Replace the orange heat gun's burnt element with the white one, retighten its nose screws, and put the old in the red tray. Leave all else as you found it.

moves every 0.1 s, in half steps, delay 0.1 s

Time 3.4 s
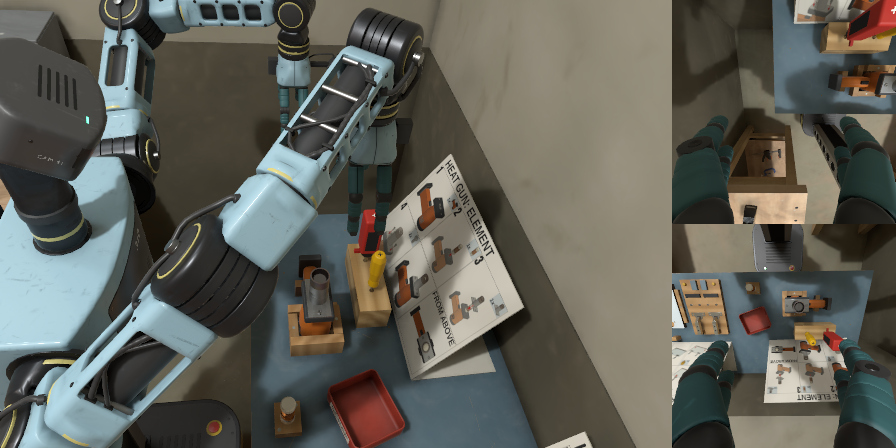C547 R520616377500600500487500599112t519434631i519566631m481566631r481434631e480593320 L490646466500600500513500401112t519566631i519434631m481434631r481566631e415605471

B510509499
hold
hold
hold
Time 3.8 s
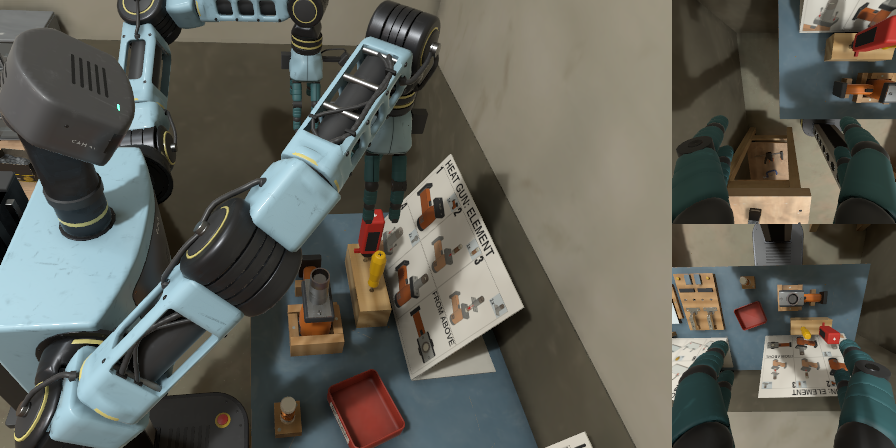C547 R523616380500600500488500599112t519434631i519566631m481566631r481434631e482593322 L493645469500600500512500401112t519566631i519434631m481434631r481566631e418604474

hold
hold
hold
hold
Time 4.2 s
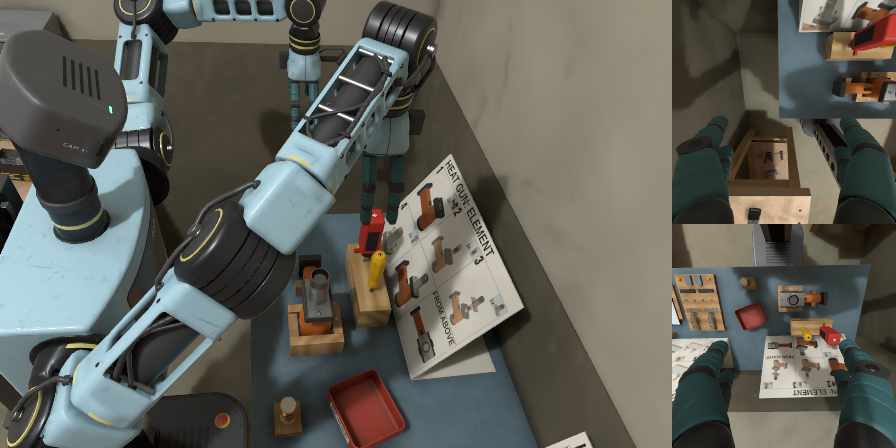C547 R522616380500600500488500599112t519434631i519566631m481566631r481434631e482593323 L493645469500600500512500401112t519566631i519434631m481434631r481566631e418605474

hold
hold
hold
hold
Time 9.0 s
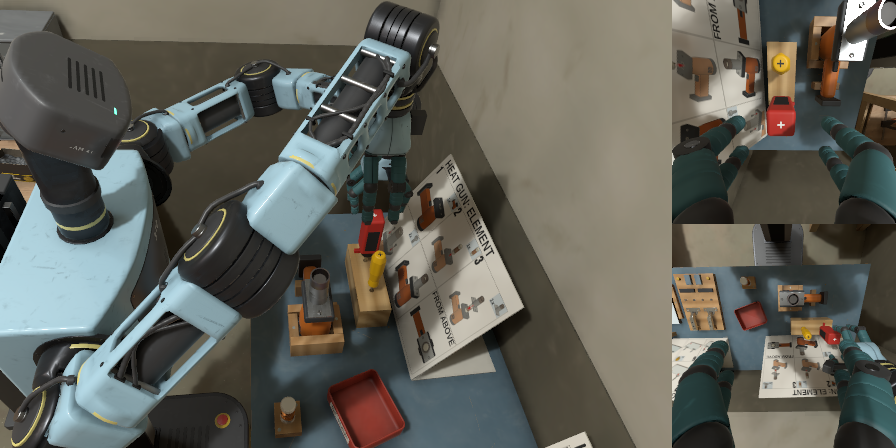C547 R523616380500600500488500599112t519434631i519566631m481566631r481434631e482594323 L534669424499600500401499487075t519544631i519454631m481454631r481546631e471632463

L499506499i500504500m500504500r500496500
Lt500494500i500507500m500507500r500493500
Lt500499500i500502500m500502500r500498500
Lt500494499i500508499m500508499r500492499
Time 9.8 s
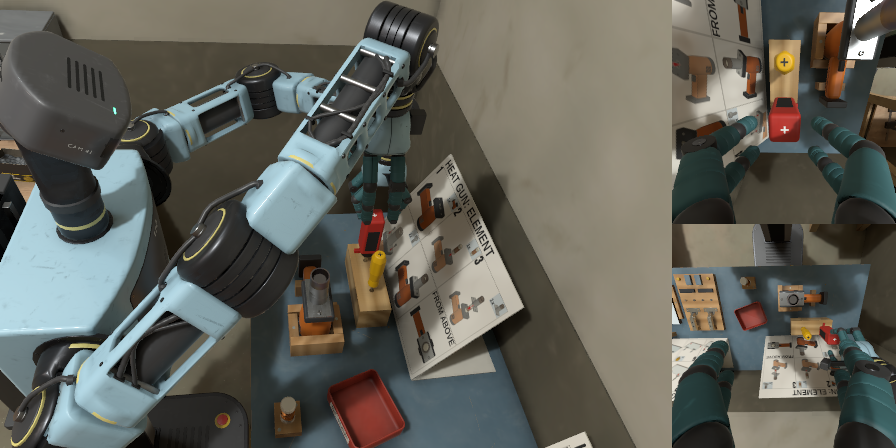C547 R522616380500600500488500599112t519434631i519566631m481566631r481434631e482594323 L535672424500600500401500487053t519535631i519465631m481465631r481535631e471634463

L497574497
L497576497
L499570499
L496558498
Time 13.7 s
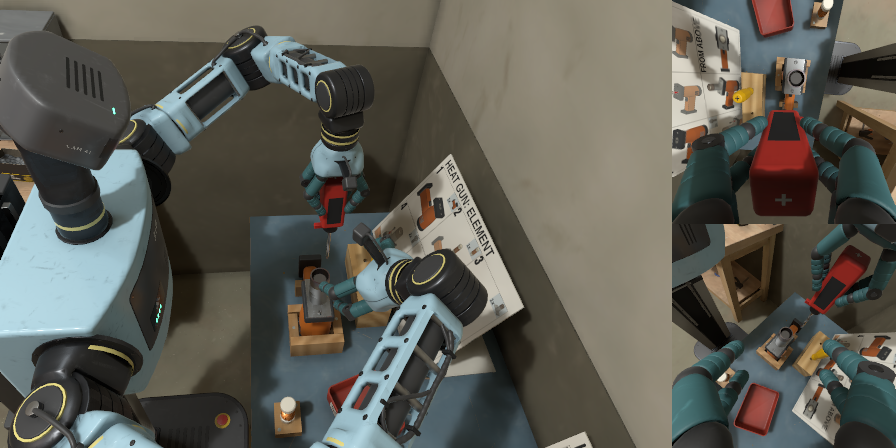C547 R519646358464569562571477566082t519451631i519549631m481549631r481451631e495618265 L509647400501600500402501479032t519524630i519475630m481474631r481525630e468615461

R490574444533554548500
R489568448530552545500
R488562454528546540500 L496498498
R489548464522538531500
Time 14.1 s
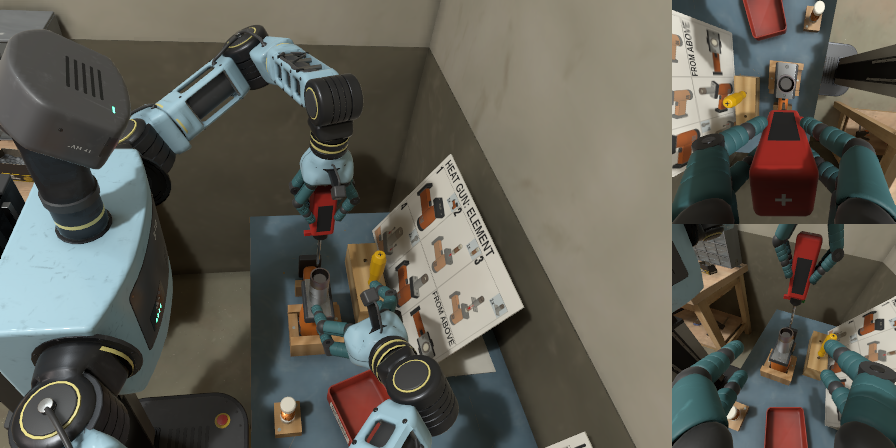C547 R518657349471547583592489539083t519451631i519550631m481550631r481450631e485633248 L506648397500600499402500479032t519524630i519475630m481474631r481525630e468614460

R492536473516528523500
R494524481511518515500
R496516493507510510500
R492508512
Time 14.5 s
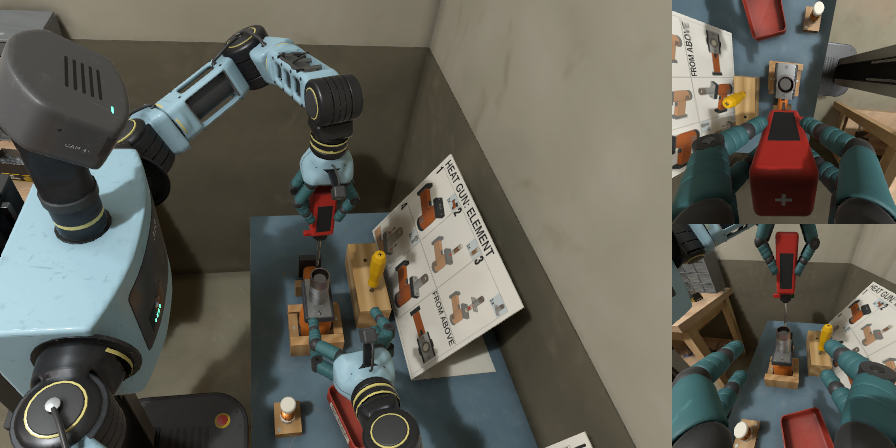C547 R517662345479536591597498523083t519451631i519550631m481550631r481450631e476639240 L506648397500600499402500479032t519524630i519475630m481474631r481525630e468614460

R488504538
R481500574e538518530
R473500605
R466500627
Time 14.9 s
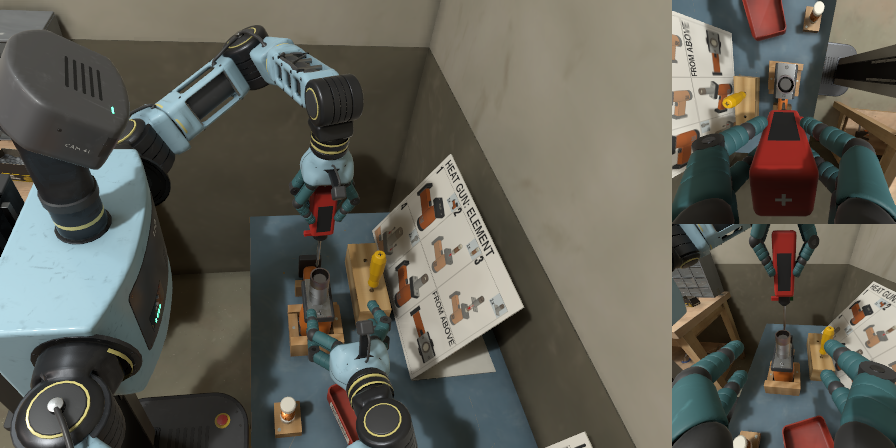C547 R515663354479535591597500522083t519451631i519550631m481550631r481450631e480641243 L506648396500600499402500479032t519524630i519475630m481474631r481525630e468614460

R466498633e572516567 Lt500478492
R468498623
R472498603
R478498577
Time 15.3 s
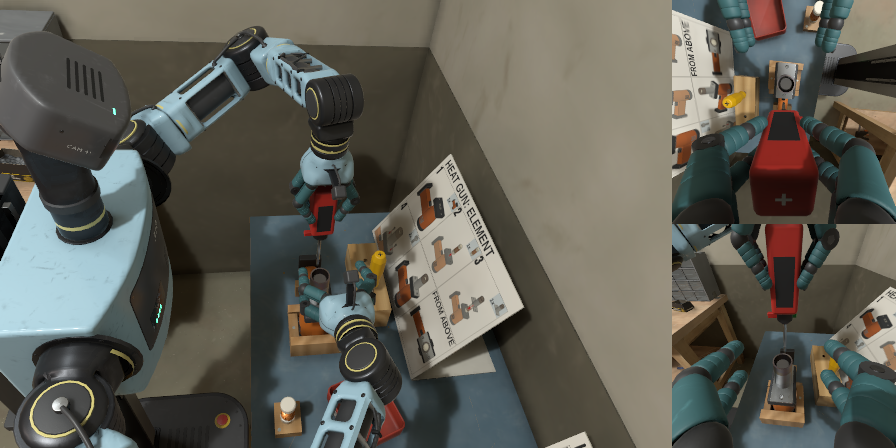C547 R511664372479535591597500522083t519451631i519550631m481550631r481450631e488643251 L506648397500600499402500479032t519524630i519475630m481474631r481525630e468615460

R485498552
R489498529
R494498514
hold
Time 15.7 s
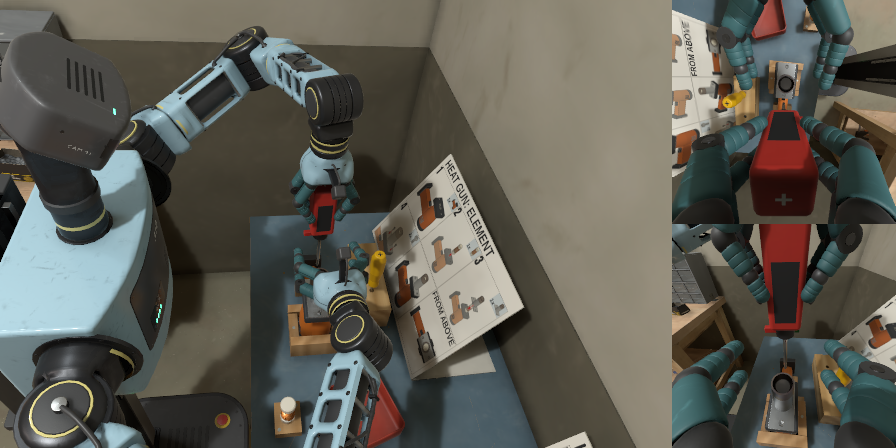C547 R509663381479534591597500522083t519451631i519550631m481550631r481450631e494642258 L506648397500600499402500479032t519524630i519475630m481474631r481525630e468615460

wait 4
R496498498 L496498501
hold
hold
L497498500
hold
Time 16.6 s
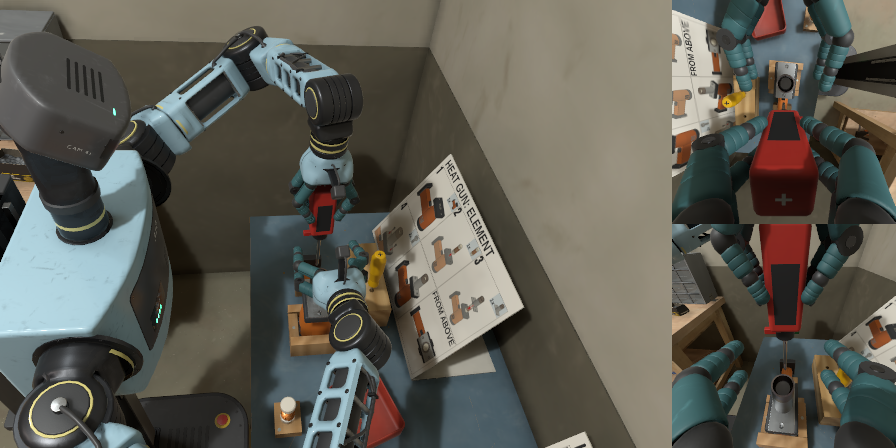C547 R509663381479534592598500522083t519451631i519550631m481550631r481450631e494642258 L506648397500600499402500479032t519524630i519475630m481474631r481525630e468615460

hold
R495508524500502500500
R493518549
R491526570
R492526575
R500520559
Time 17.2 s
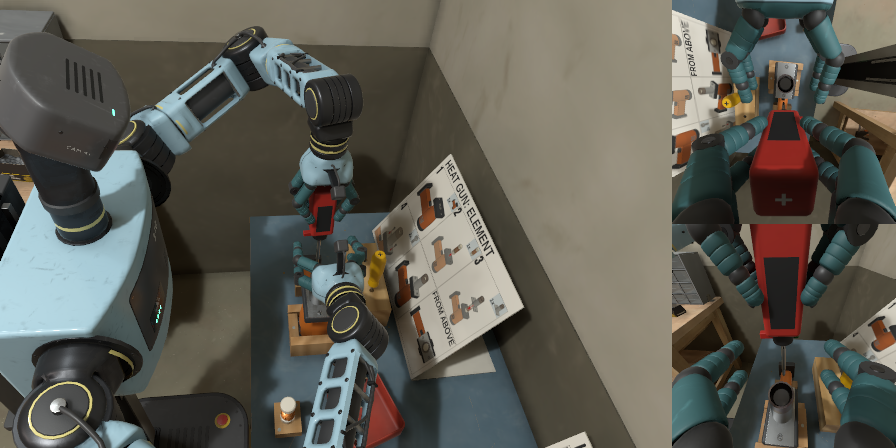C547 R508666387480534592598500522083t519451631i519550631m481550631r481450631e497643263 L506648397500600499402500479032t519524630i519475630m481474631r481525630e468615460

R509512537
R522504518 Lt499479492i501536482m501538480r501463481
R526500508 Li501536482m501538480r501463481
R521498505 Li501536483m501538481r501463482
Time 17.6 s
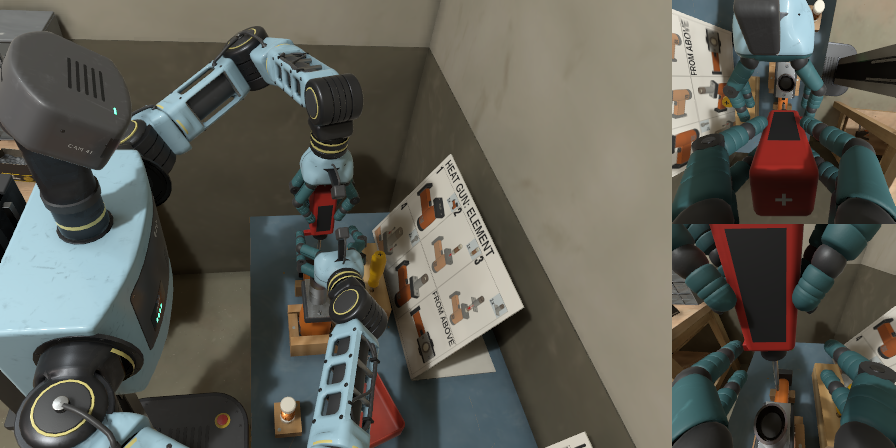C547 R510668395480535592598500522084t519450631i519550631m481550631r481450631e501644270 L506648397500600499402500479032t519524630i519475630m481474631r481525630e468615460

R511498501t500503501
R492494483e494492484 Li501535483m501538481r501463482
R482490459e484486461
R488488424 Li501535483m501538481r501463482
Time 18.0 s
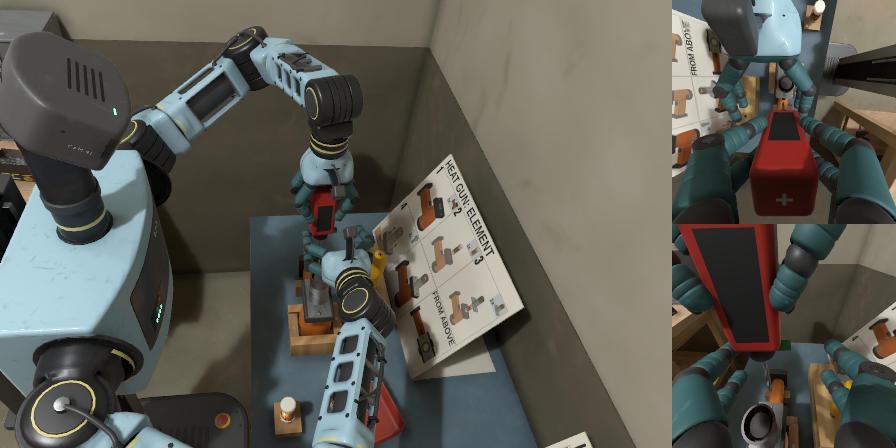C547 R512668395480534592598500521084t519449631i519550631m481550631r481450631e501645271 L506648397500600499402500479032t519524630i519476630m481474631r481525630e468615460

R503486393 L496498496i501535483m501538481r501463482
R517486366 L498510489i501535483m501538481r501463482
R525486351 L500522482503498500500i501535483m501538481r501463482
R526488347e421506409 L500532479i501535483m501538481r501463482
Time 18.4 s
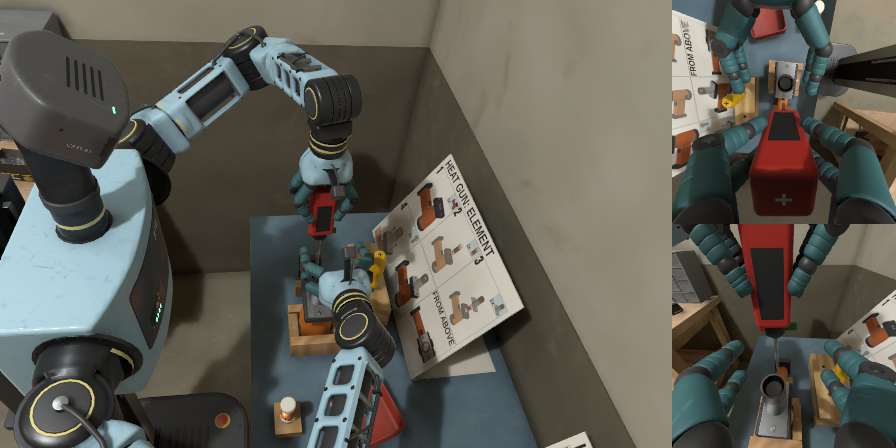C547 R512666381481534592598500520083t519451631i519550631m481550631r481450631e494644259 L506649397500600499402500479032t519524630i519476630m481474631r481525630e468615460

R528488351e423498421 L500534482504500499500i501535483m501538481r501463482
R522488369t500499500e434492438 L498528489i501535483m501538481r501463482
R518490392 L496522496t499479493i501535483m501538481r501463482
R513490421 L497512500500500500500i501535483m501538481r501463482
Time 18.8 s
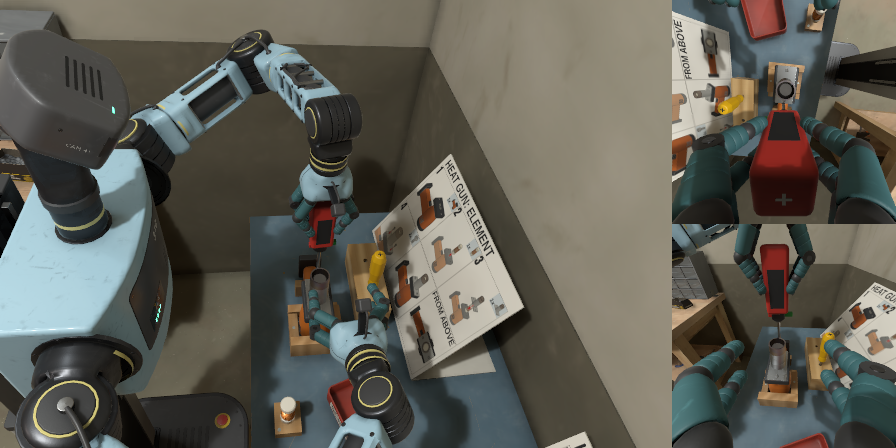C547 R517664357481534592598500520083t519451631i519550631m481550631r481450631e481644245 L506654394500600501402500478032t519524630i519476630m481474631r481525630e470616459

R508494447 Li501535482m501538480r501463481
R504496472 L499504501i501535482m501538480r501463481
Li501535482m501538480r501463481
R499498496500500500500 Li501535483m501538480r501463481
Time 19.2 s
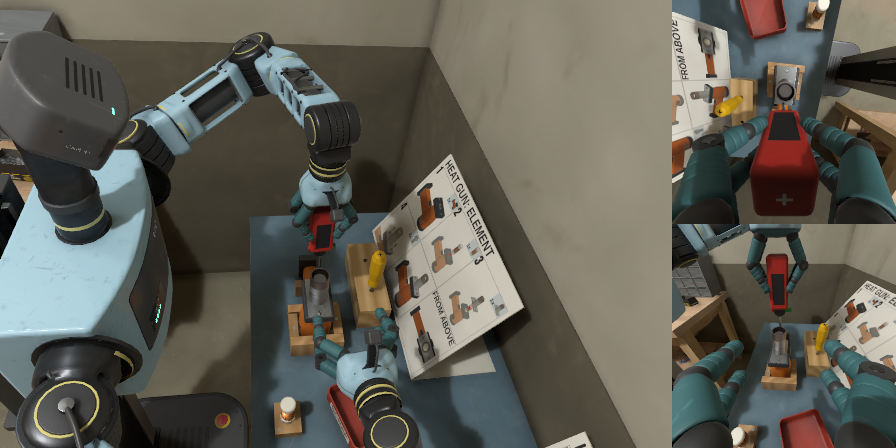C547 R519663346480534592598500521084t519450631i519550631m481550631r481450631e476644241 L506656393500600501402500478032t519524630i519476630m481474631r481525630e471617459

Li501535483m501538480r501463481
R497498500 Li501535483m501538480r501463481
Li501535483m501538480r501463481
Li501535483m501538480r501463481
Li501535483m501538480r501463481
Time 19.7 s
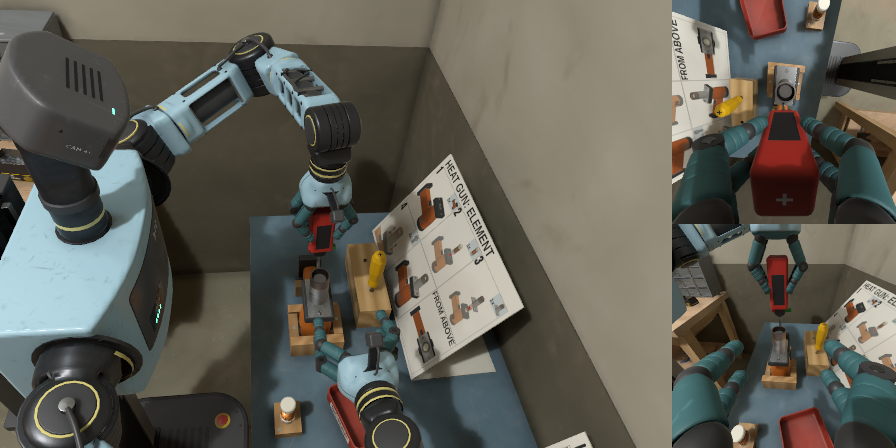C547 R519663346481534592598500521084t519450631i519550631m481550631r481450631e476644240 L506657394500600501402500478032t519524630i519476630m481474631r481525630e471617459

Li501535483m501538480r501463481
Li501535483m501538480r501463481
L497500500i501535483m501538480r501463481
L496502498i501535483m501538480r501463481
L496506498i501535483m501538480r501463481
L497508500i501535483m501538480r501463481
L497510500i501535483m501538480r501463481
L496510501i501535483m501538480r501463481
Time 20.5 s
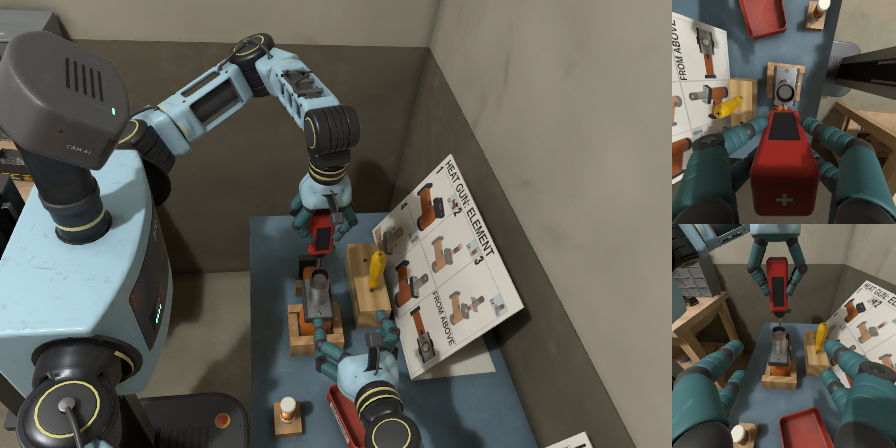C547 R519663346481534592598500521084t519450631i519550631m481550631r481450631e476644240 L506658393500600501402500478032t519524630i519476630m481474631r481525630e471617459

L496510501i501535483m501538480r501463481
L497510500i501535483m501538480r501463481
L499508501i501535483m501538480r501463481
Li501535483m501538481r501463481
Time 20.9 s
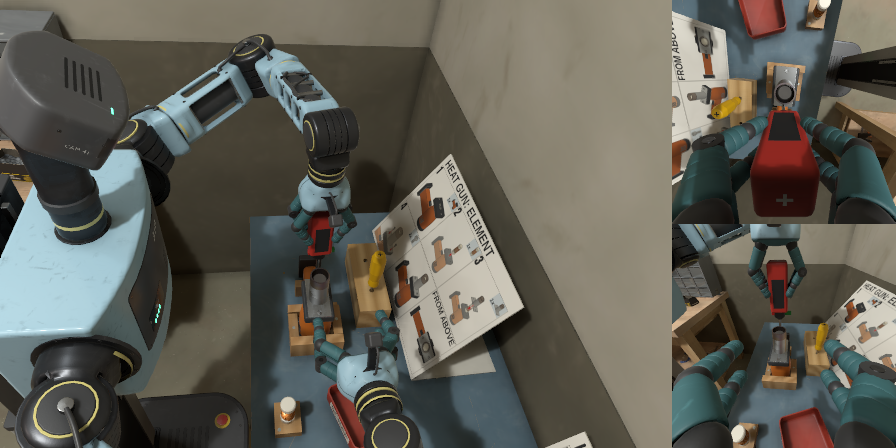C547 R519663345481534592598500521084t519450631i519550631m481550631r481450631e476644240 L506659393500600501402500478032t519524630i519476630m481474630r481526630e471618459

L500506503i501535483m501538481r501463482
hold
hold
hold
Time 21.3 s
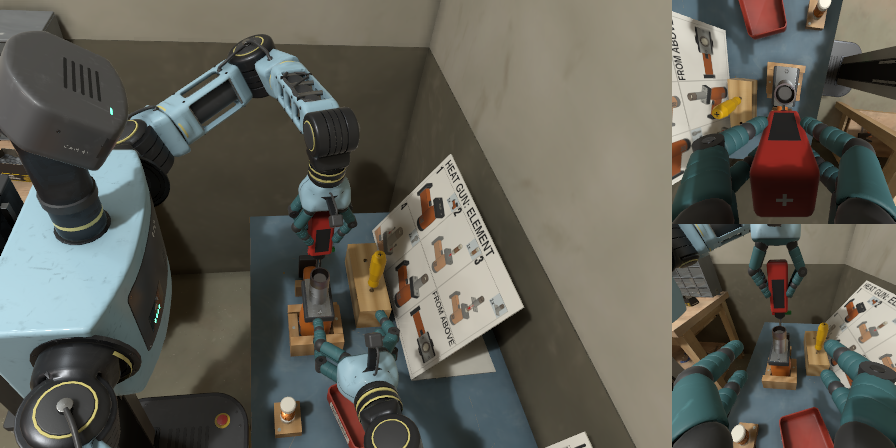C547 R519663345481534592598500521084t519450631i519550631m481550631r481450631e476644241 L506659393500600502402500478032t519524630i519476630m481474630r481525630e471618459

hold
L499506501
hold
hold
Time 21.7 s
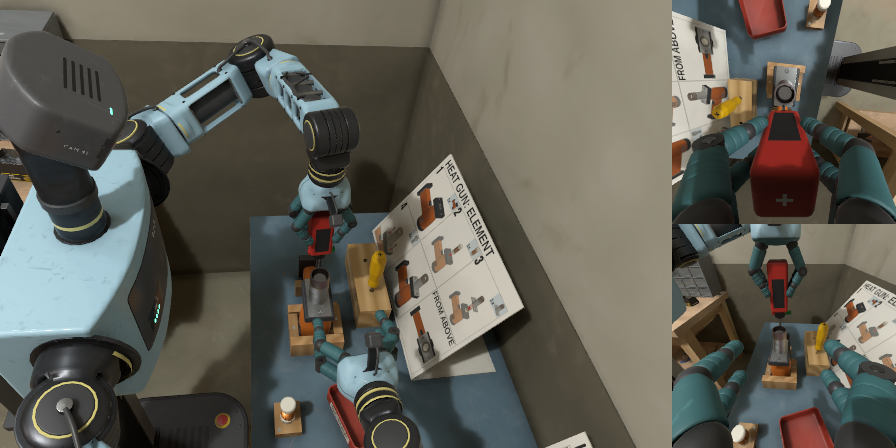C547 R519663345481534592598500521084t519450631i519550631m481550631r481450631e476644241 L506659393500600502402500478032t519524630i519476630m481474630r481525630e471618459

hold
hold
hold
L499506501
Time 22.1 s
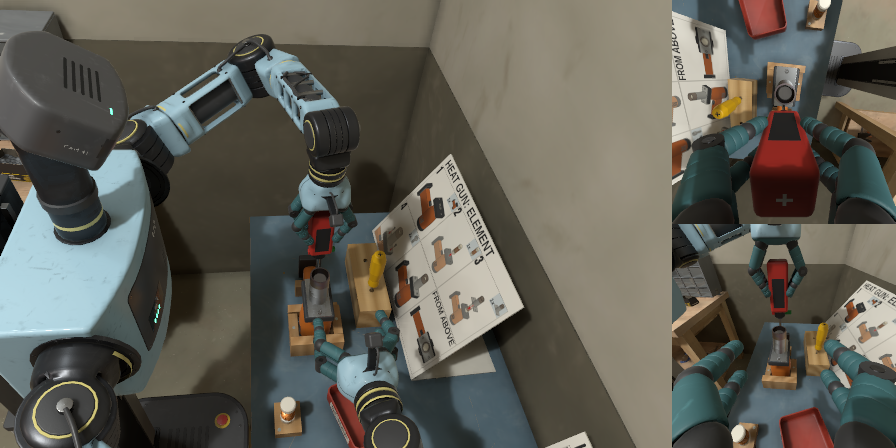C547 R519663345481534592598500521084t519450631i519550631m481550631r481450631e476644241 L506658393500600502402500478032t519524630i519476630m481474630r481525630e471618459

hold
hold
hold
hold
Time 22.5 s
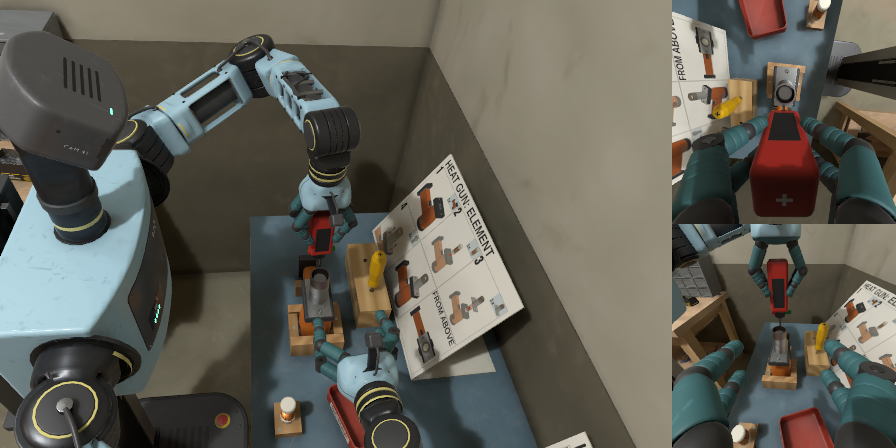C547 R519663345481534592598500521084t519450631i519550631m481550631r481450631e476644241 L506658393500600502402500478032t519524630i519476630m481474630r481525630e471618459

hold
hold
hold
L497506503
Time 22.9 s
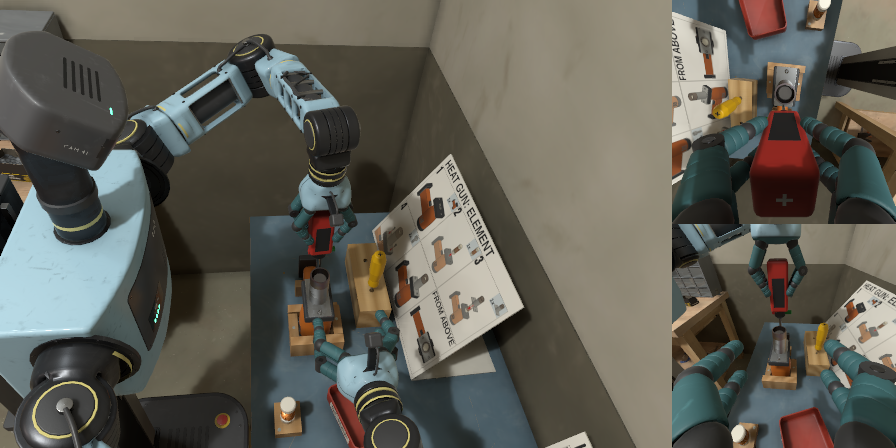C547 R519663345481534592598500521084t519450631i519550631m481550631r481450631e476644241 L506658393500600502402500478032t519524630i519476630m481474630r481525630e471618459

hold
hold
hold
hold
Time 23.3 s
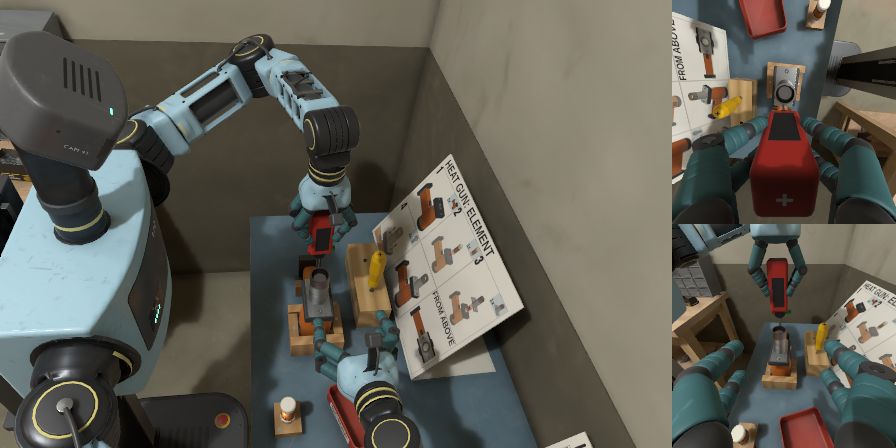C547 R519663345481534592598500521084t519450631i519550631m481550631r481450631e476644241 L506658393500600502402500478032t519524630i519476630m481474630r481525630e471618459

L499508501
hold
L499508501
hold
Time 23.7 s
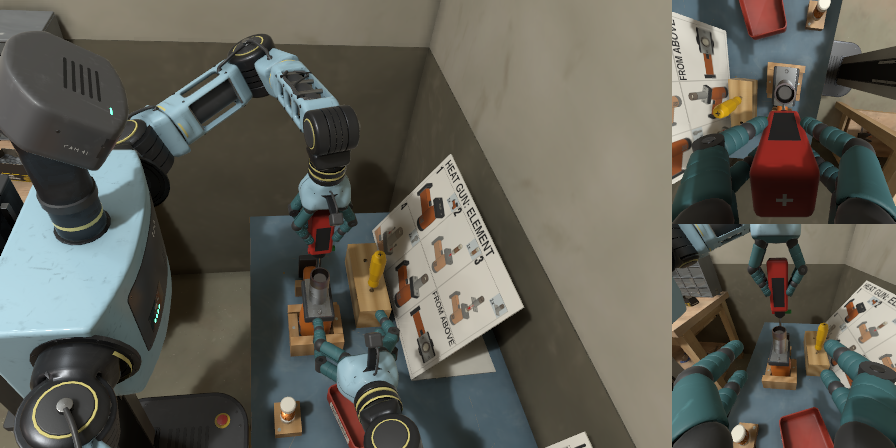C547 R519663345481534592598500521084t519450631i519550631m481550631r481450631e476644241 L506658393500600502402500478032t519524630i519476630m481474630r481525630e471617459

L499506501
hold
hold
hold
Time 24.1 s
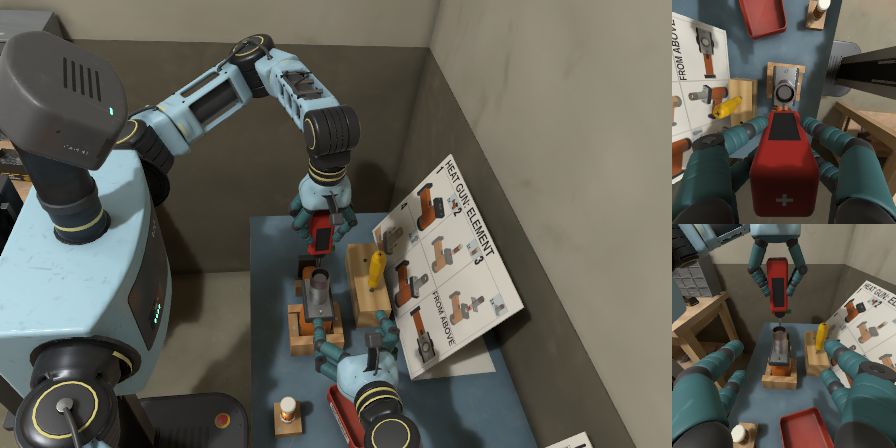C547 R519663345481534592598500521084t519450631i519550631m481550631r481450631e476644241 L506658393500600502402500478032t518524630i519476630m481474630r481526630e471617459

hold
hold
L497508503
hold
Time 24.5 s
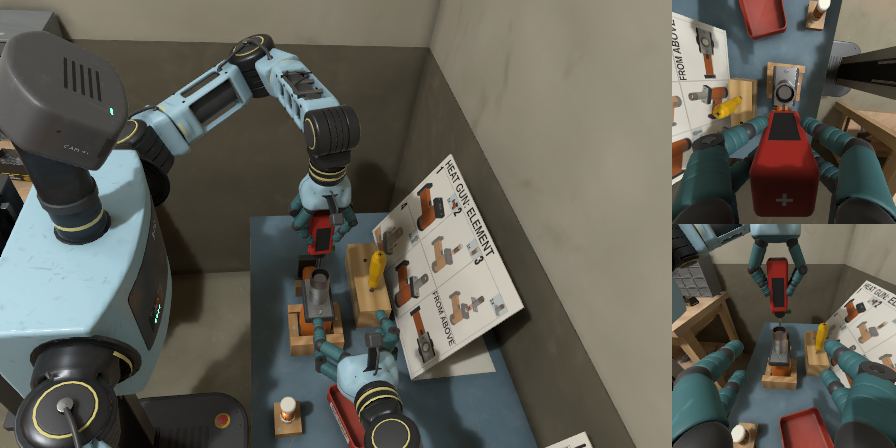C547 R519663346481534592598500521084t519450631i519550631m481550631r481450631e476644241 L506658393500600502402500478032t518524630i519476630m481474630r481526630e471617459

hold
L499506501
hold
R499500501
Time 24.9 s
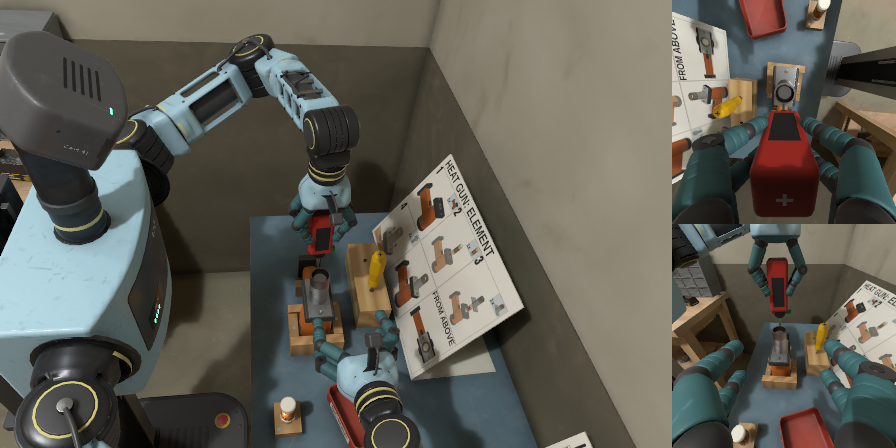C547 R519663345481534592598500521084t519450631i519550631m481550631r481450631e476644241 L506658393500600502402500478032t518524630i519476630m481474630r481526630e471618459

hold
hold
hold
L497492503
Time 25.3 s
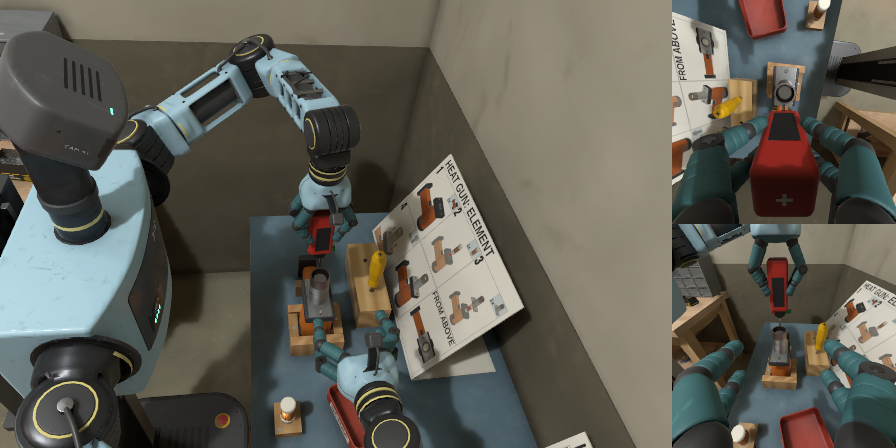C547 R519663345481534592598500521084t519450631i519550631m481550631r481450631e476644240 L506658393500600502402500478032t518524630i519476630m481474630r481526630e471617459

L493480501
L474474492i501535483m501538480r501462481
L453474478
L449482452
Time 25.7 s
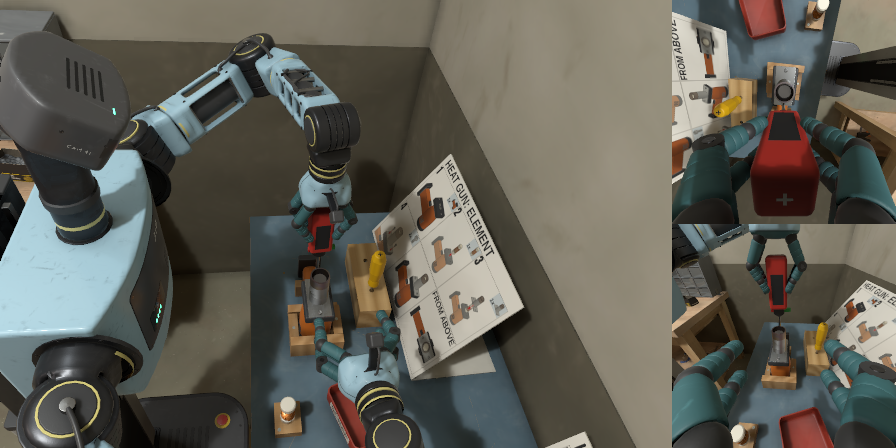C547 R519663346480534592598500521084t519450631i519550631m481550631r481450631e476644240 L504656393500600501402500478032t518524630i519476630m481474630r481526630e471616459

L460490429i501535483m501538480r501463481
L492496416
L523498415
L546500437497500500500e536490441
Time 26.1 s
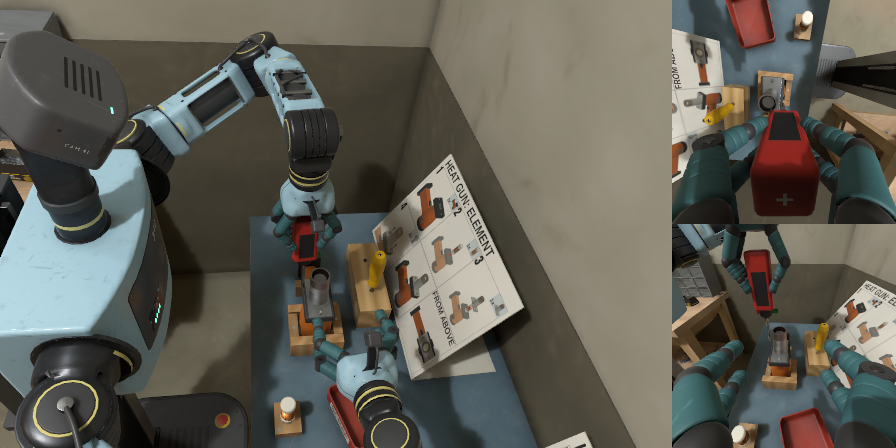C547 R519663346481534592598500521084t519450631i519550631m481550631r481450631e476644240 L499654384500600502402501478032t518524630i519476630m481474630r481526630e474614453

L554502465
L542506487
L526510499
L511510503
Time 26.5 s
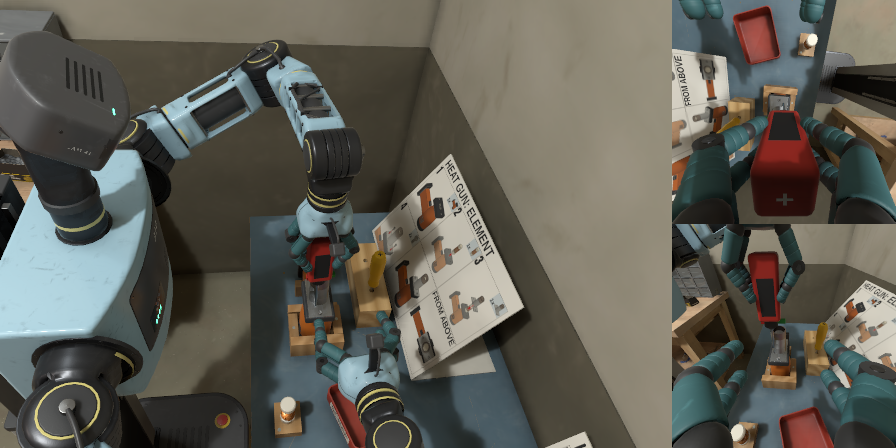C547 R519663345481534592598500521084t519450631i519550631m481550631r481450631e476644240 L507655375499600501402500478032t518524630i519476630m481474630r481526630e479613445

L504508502
L501506501
L499504501
hold
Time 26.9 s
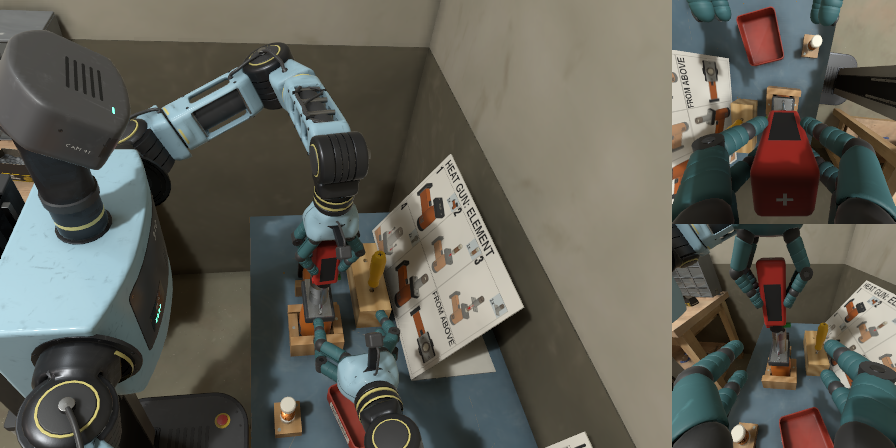C547 R519663345481534592598500521084t519450631i519550631m481550631r481450631e476644240 L508656375500600500402500478032t518524630i519476630m481474630r481526630e479614445

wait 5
L497498503
hold
hold
L496498501
L494502500
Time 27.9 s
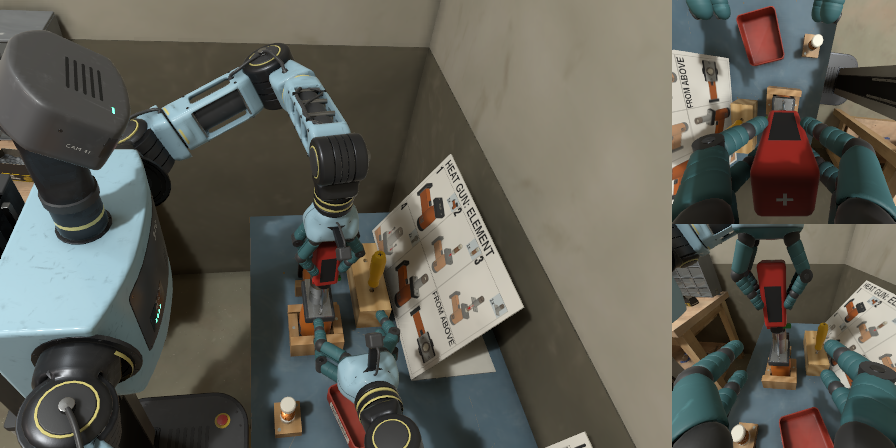C547 R519663345481534592598500521084t519450631i519550631m481550631r481450631e476644240 L509657376500600500402500478032t518524630i519476630m481474630r481526630e479614445

L496506498
L496508498
L497508500
L496508501
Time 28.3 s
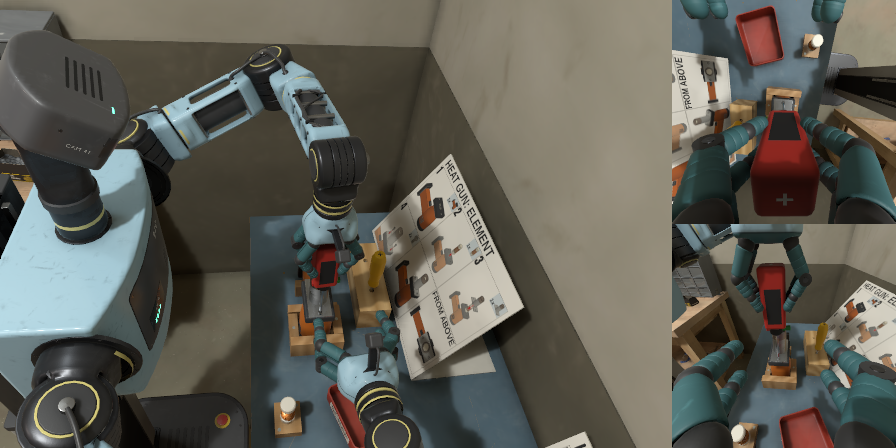C547 R519663345481534592598500521084t519450631i519550631m481550631r481450631e476644240 L508659375500600500402500478032t518524630i519476630m481474630r481526630e480615445

L497510503
hold
L499508501
L500506503
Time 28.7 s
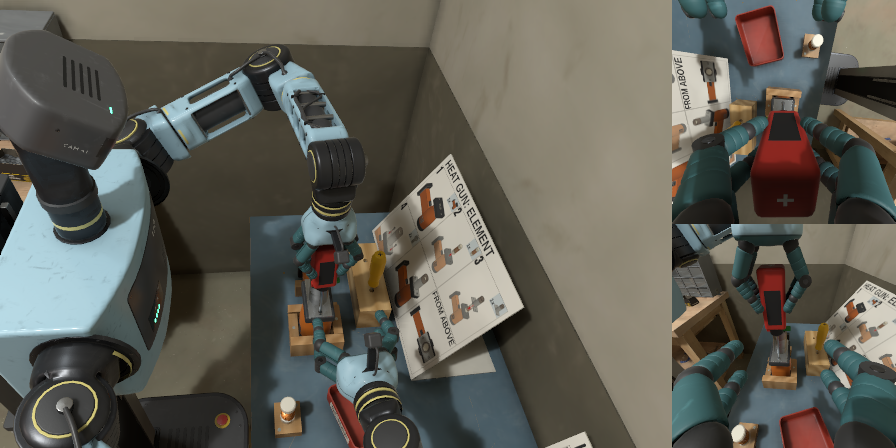C547 R519663345481534592598500521084t519450631i519550631m481550631r481450631e476644240 L508659375501600500402501478032t518524630i519476630m481474630r481526630e480615445

hold
hold
hold
hold
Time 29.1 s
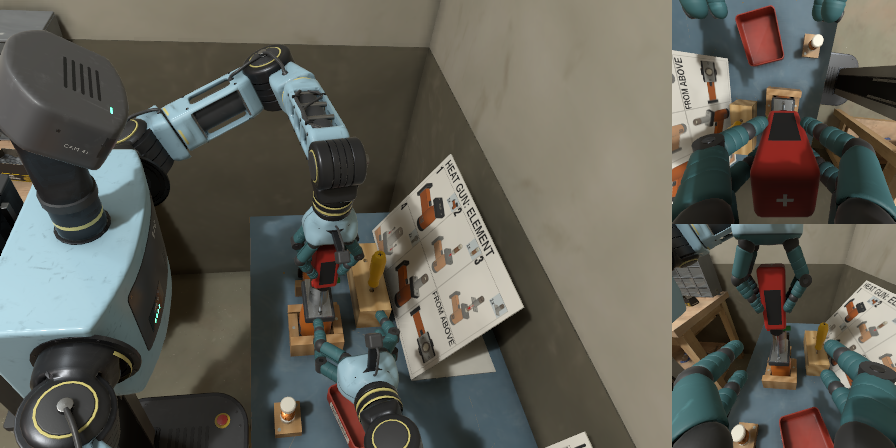C547 R519663345481534592598500521084t519450631i519550631m481550631r481450631e476644240 L508658375500600501402500478032t518524630i519476630m481474630r481526630e480615445

hold
L497506503
hold
hold
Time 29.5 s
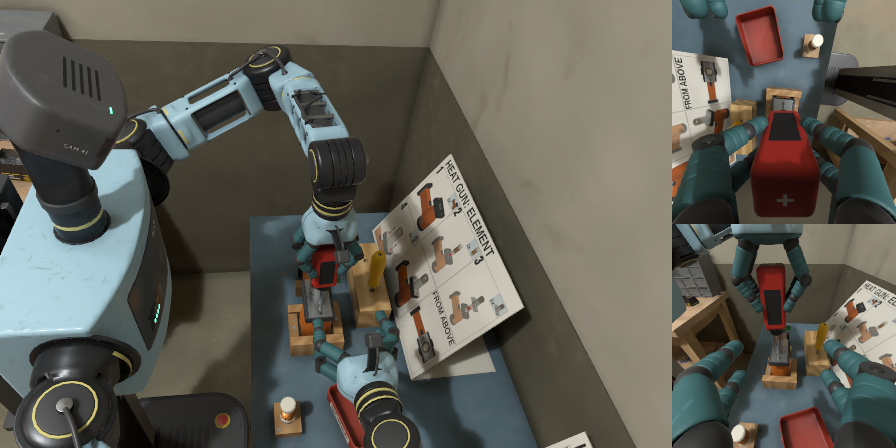C547 R519663345481534592598500521084t519450631i519550631m481550631r481450631e476644240 L508658375500600501402500478032t518524630i519476630m481474630r481526630e480615445

hold
L499506501
hold
hold
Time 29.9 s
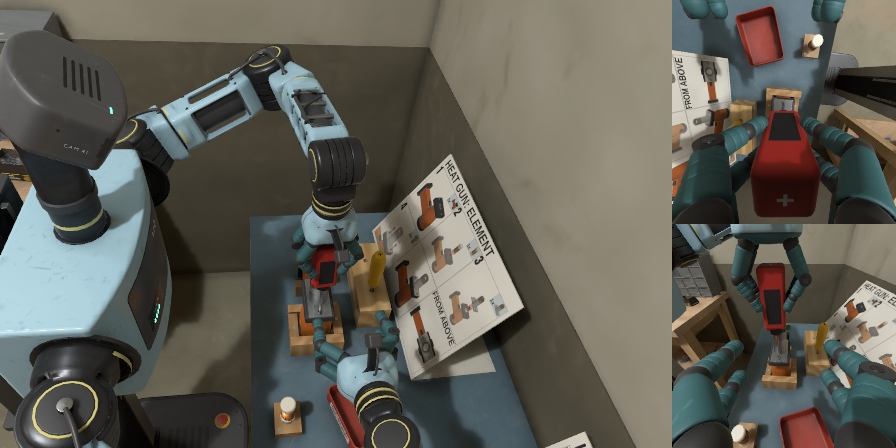C547 R519663345481534592598500521084t519450631i519550631m481550631r481450631e476644240 L508658375500600501402501478032t518524630i519476630m481474630r481526630e480615445

hold
hold
L497506503
hold
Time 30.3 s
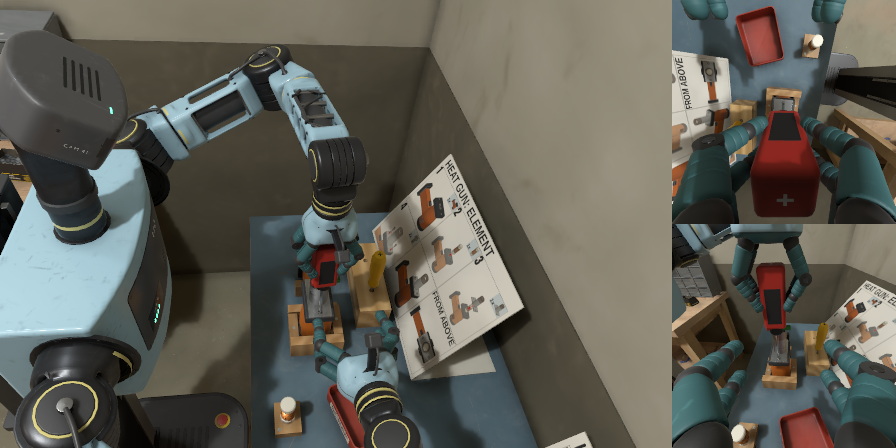C547 R519663345481534592598500521084t519450631i519550631m481550631r481450631e476644240 L508658375500600501402501478032t518524630i519476630m481474630r481526630e480615445

hold
hold
hold
hold
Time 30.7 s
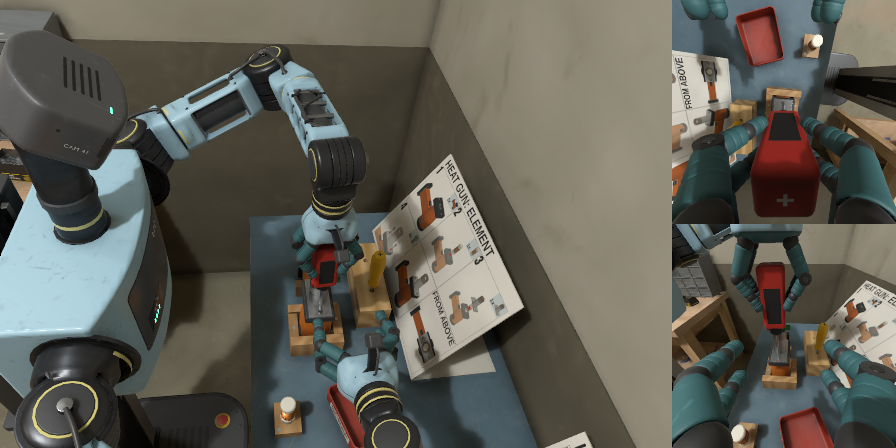C547 R519663345481534592598500521084t519450631i519550631m481550631r481450631e476644240 L508658375500600501402501478032t518524630i519476630m481474630r481526630e480615445

hold
L499506501
hold
hold
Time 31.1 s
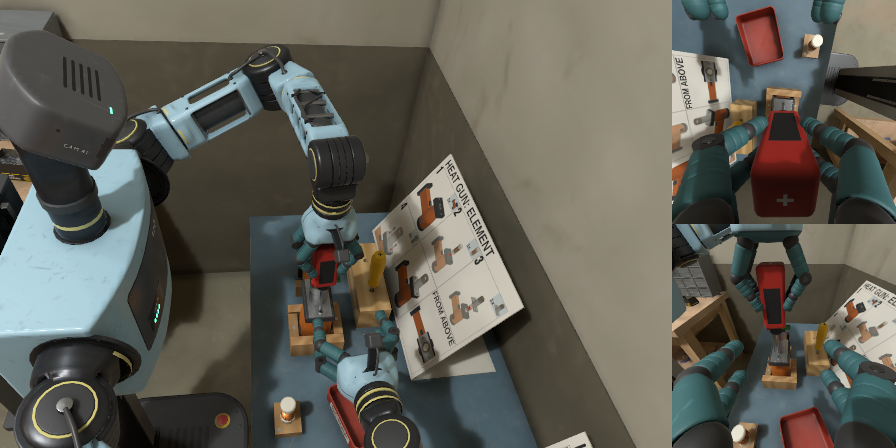C547 R519663345481534592598500521084t519450631i519550631m481550631r481450631e476644240 L508658375500600501402501478032t518524630i519476630m481474630r481526630e480615445

hold
hold
L497506503
hold
